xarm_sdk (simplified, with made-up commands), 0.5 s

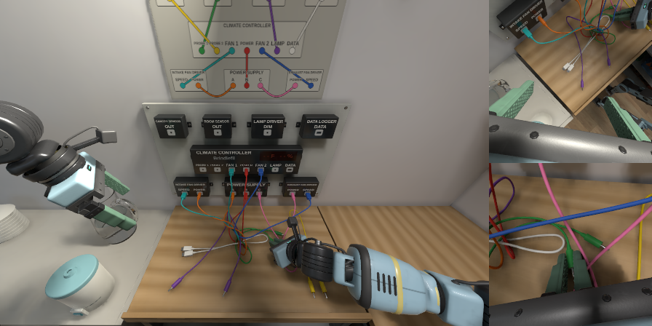R 508 -107 16, 63 33 -71, 46 -89 0, 10. L 429 268 301, 22 -30 -93, -81 -58 -1, 110. Base. Head 0 34. Camera 179 0 580, 83 0 -55, 0 -100 0
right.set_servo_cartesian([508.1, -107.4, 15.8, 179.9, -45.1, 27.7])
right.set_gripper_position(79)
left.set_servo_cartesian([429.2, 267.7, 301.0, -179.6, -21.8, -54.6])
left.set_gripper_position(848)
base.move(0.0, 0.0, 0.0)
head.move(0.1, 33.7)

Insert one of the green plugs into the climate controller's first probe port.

right.set_servo_cartesian([481.4, -85.9, 40.0, 180.2, -44.7, 32.1])
right.set_gripper_position(0)
left.set_servo_cartesian([429.2, 267.5, 301.1, -179.6, -21.8, -54.6])
base.move(-0.1, 0.0, 0.0)
head.move(0.1, 33.6)
